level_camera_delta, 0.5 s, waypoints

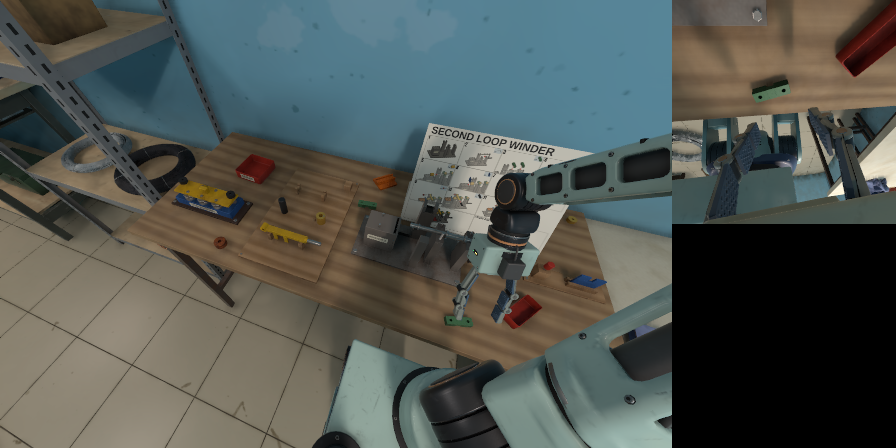R 320 557 173, -3 89 -46, 100 -1 -8, 73. Base. Camera 642, 0 80 60, 100 0 0

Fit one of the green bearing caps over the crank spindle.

R490530521500499500509 B500500500
